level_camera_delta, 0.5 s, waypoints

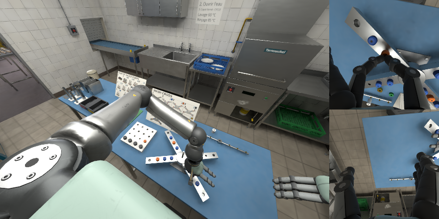R 450 451 50, 0 100 0, -86 0 50, 126, tips 0 -75 145, 23 74 147, 0 74 147, -23 74 147. L 158 678 199, 14 99 -7, -90 16 41, 0, tips 0 10 145, 23 -102 129, 0 -6 147, -23 -103 129. Base. Head 30 43. Camera 786, 0 69 73, 100 0 0

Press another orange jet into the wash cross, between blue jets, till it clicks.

R500500500t500500500i500500500m500500500r500500500 L502502499504500509513t500508500i500500500m500490499r500500500 B500500500
